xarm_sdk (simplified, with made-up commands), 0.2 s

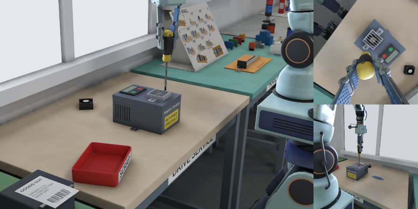R 434 113 275, 0 0 -100, 53 85 0, 31. Base. Camera -253 1296 593, 48 -80 -36, -85 -53 3
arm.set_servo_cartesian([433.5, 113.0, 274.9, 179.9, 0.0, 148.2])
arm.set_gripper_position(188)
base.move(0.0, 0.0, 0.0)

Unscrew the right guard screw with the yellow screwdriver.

arm.set_servo_cartesian([433.4, 112.6, 270.9, 180.1, -0.3, 148.7])
arm.set_gripper_position(137)
base.move(0.0, 0.2, 0.0)
